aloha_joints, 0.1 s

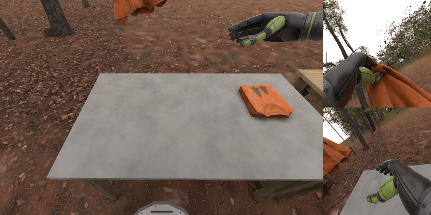R joints 86 69 -62 96 120 -49 46, 527 -227 419, 0 91 -42, 100 -1 -1, 79, tips 14 0 124, 21 94 126, 4 94 125, -12 95 121, -28 96 106. L joints 117 30 -74 88 30 -57 63, 620 80 661, 89 -15 -43, -42 8 -90, 0, tips 21 -45 122, 22 -60 128, 1 -52 125, -13 -47 122, -28 -49 109. Torso joints 394. Base. Head 0 48. Camera 102 -2 582, 67 0 -74, 0 -100 0
[2.036, 0.528, -1.288, 1.544, 0.521, -0.988, 1.104, 0.00, 0.021, -0.045, 0.122, 0.022, -0.060, 0.128, 0.001, -0.052, 0.125, -0.013, -0.047, 0.122, -0.028, -0.049, 0.109, 1.492, 1.205, -1.084, 1.672, 2.100, -0.860, 0.804, 0.83, 0.014, 0.000, 0.124, 0.021, 0.094, 0.126, 0.004, 0.094, 0.125, -0.012, 0.095, 0.121, -0.028, 0.096, 0.106, 0.394, 0.000, 0.000, 0.000, -0.001, 0.838]

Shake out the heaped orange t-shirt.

[2.035, 0.533, -1.287, 1.548, 0.521, -0.988, 1.103, 0.00, 0.021, -0.079, 0.100, 0.019, -0.026, 0.112, 0.005, -0.039, 0.118, -0.013, -0.047, 0.122, -0.028, -0.049, 0.109, 1.497, 1.206, -1.084, 1.680, 2.095, -0.859, 0.815, 0.83, 0.015, -0.001, 0.124, 0.021, 0.095, 0.126, 0.004, 0.094, 0.125, -0.012, 0.096, 0.122, -0.028, 0.096, 0.106, 0.394, 0.000, 0.000, 0.000, -0.001, 0.838]
